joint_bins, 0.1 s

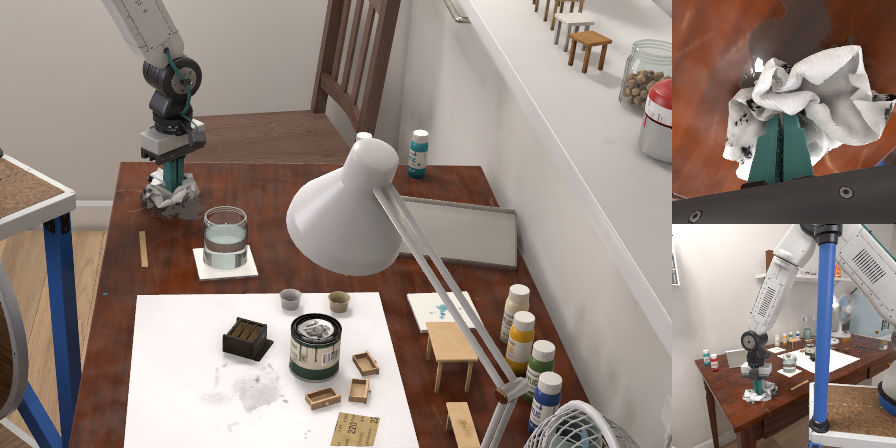R joints -77 34 118 -1 27 77, 352 465 14, 0 -1 -100, 0 -100 1, 3. Camera 1640 -709 940, -53 69 -49, 77 64 6

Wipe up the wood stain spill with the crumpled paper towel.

135 129 125 128 130 121 8
